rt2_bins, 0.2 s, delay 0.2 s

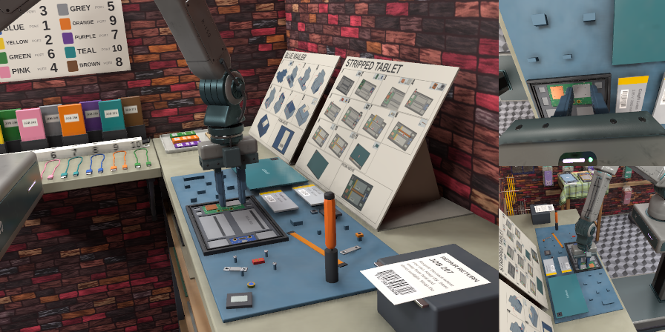R 528 185 23, 0 0 -100, 100 6 0, 29. Base. Camera 406 -747 359, 17 95 -28, 98 -19 -8

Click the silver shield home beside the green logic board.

0 128 128 129 128 128 128 152 128 128 128
